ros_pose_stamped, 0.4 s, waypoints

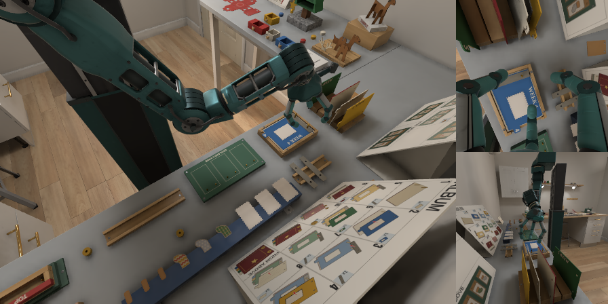R 149 533 103, 24 33 -91, 84 -55 2, 80, tips 0 -54 153, 38 22 153, -41 24 153. Base. Camera 507 119 607, -53 21 -82, 37 93 -1
pose: {position: {x: 0.1493, y: 0.5331, z: 0.1029}, orientation: {x: -0.859, y: -0.468, z: -0.189, w: 0.089}}
gripper: {position: 0.0802}
thumb: {thumb_x: 0.0000, thumb_y: -0.0538, thumb_z: 0.1528}
index: {index_x: 0.0381, index_y: 0.0220, index_z: 0.1528}
middle: {middle_x: -0.0411, middle_y: 0.0237, middle_z: 0.1530}
base: {forward: 0.0000, left: 0.0000, turn_left: 0.000}

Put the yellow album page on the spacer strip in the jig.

pose: {position: {x: 0.1618, y: 0.5561, z: 0.1106}, orientation: {x: -0.723, y: -0.611, z: -0.290, w: 0.139}}
gripper: {position: 0.0446}
thumb: {thumb_x: 0.0000, thumb_y: -0.0364, thumb_z: 0.1528}
index: {index_x: 0.0208, index_y: 0.0124, index_z: 0.1529}
middle: {middle_x: -0.0236, middle_y: 0.0133, middle_z: 0.1531}
base: {forward: -0.0001, left: 0.0000, turn_left: 0.000}
